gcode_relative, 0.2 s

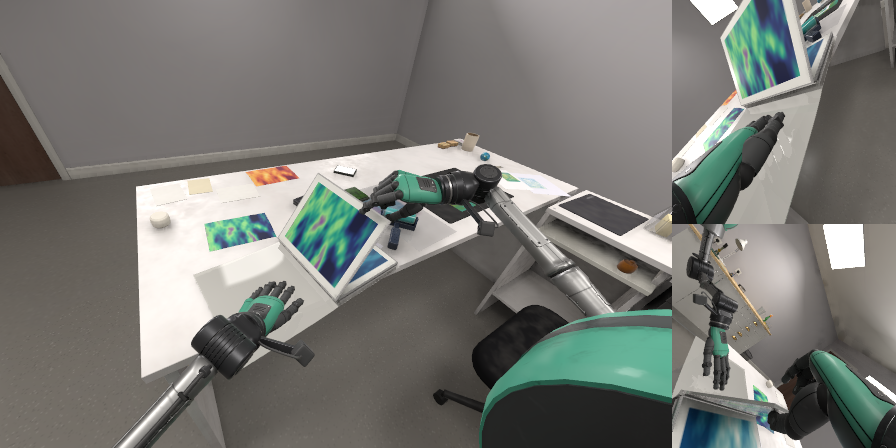R 485 -374 197, 48 47 -74, 14 79 60, 27, tips 15 17 124, 15 76 126, 6 43 74, -10 40 66, -21 39 60. L 459 -137 -26, 10 -8 -99, -76 63 -13, 31, tips 56 -104 74, 27 -144 97, 4 -155 100, -18 -145 95, -39 -122 87. Camera 163 -48 498, 65 -47 -60, -52 -85 10

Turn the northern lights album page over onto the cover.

T1 G91 G1 X0.0 Y2.8 Z0.9 A-0.6 B-0.2 C0.1 S27.4
T2 G91 G1 X0.0 Y0.1 Z0.0 A0.0 B0.0 C0.0 S15.5
T2 M100 (ring) 0.0 0.3 2.6
